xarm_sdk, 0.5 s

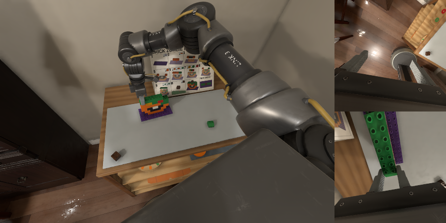R 604 -166 126, 1 0 -100, -98 20 -1, 31. L 494 406 375, 0 0 -100, 0 -100 0, 110. Base. Head -30 50. Camera 116 -38 614, 56 -32 -77, -50 -87 0
right.set_servo_cartesian([604.0, -165.8, 126.5, -179.7, -0.1, -101.5])
right.set_gripper_position(237)
left.set_servo_cartesian([493.9, 405.6, 375.1, 180.0, 0.0, 0.1])
left.set_gripper_position(850)
base.move(0.0, 0.0, 0.0)
head.move(-30.0, 50.0)

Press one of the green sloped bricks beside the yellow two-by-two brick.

right.set_servo_cartesian([603.6, -166.5, 125.2, -179.8, 0.0, -101.5])
right.set_gripper_position(369)
left.set_servo_cartesian([494.8, 405.0, 375.3, 180.0, 0.0, 0.1])
